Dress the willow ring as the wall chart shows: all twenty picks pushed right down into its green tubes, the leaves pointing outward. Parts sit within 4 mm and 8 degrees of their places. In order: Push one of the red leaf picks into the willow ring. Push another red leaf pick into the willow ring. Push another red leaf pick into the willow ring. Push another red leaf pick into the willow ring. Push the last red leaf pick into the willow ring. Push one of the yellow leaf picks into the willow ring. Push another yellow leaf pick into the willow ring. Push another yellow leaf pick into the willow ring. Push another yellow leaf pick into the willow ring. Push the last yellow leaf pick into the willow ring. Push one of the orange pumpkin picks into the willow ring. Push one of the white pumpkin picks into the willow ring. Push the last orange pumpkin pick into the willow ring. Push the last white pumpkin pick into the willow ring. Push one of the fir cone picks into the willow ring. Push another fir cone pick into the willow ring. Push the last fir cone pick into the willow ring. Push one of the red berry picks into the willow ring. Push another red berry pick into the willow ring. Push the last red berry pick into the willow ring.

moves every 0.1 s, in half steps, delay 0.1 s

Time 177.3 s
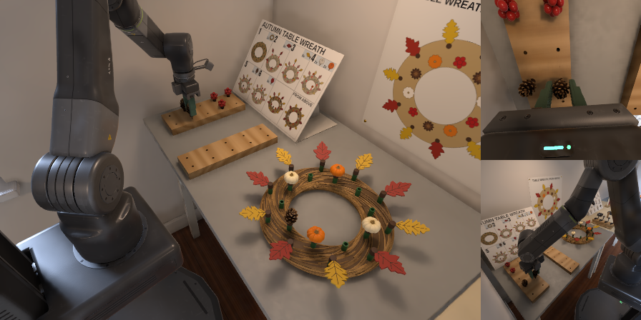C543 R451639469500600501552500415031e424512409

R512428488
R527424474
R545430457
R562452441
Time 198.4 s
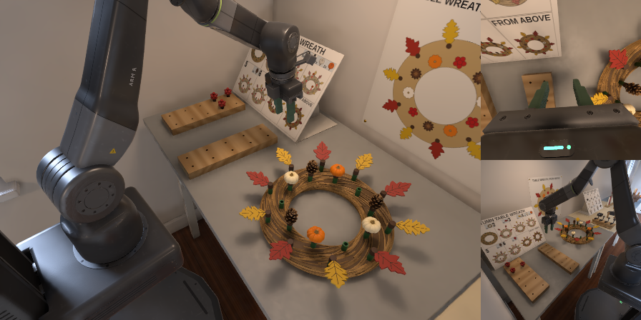C543 R526624438513599507552499414046e454508391

R438502593502500497500
R437502595502500497500
R439500596503500495500
R440500595503500495500
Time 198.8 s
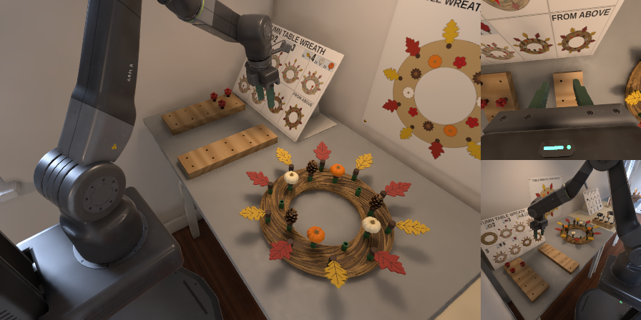C543 R512624461516598509552499414046e448511400

R440502595505500496500
R440502595505500496500
R438502593503498495500
R437502595503500495500
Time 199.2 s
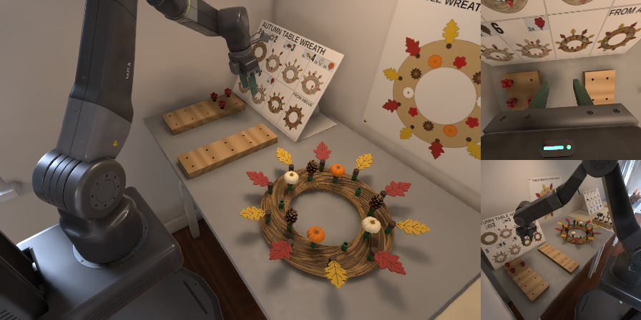C543 R501624479519597511552500414046e441516410

R439502596503500495500
R440508595503500495500
R446524584
R453538572504500498500
